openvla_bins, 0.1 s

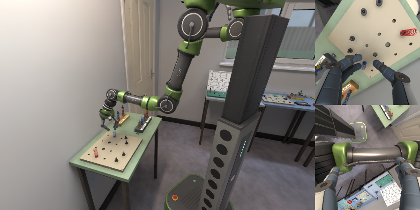R 402 -567 959, -2 90 43, -63 -34 70, 126, tips 0 -75 146, 12 74 147, -12 74 147. L -309 154 978, 8 88 47, -90 26 -34, 25, tips 0 21 146, 12 -21 146, -12 -21 146. Base. Camera 1537, 2 -90 -43

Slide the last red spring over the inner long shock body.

128 128 128 128 128 128 255 128 128 128 128 128 128 128 128 128 119 138 116 129 127 126 52 128 128 128 128 128 128 128 128 128 128 128 128
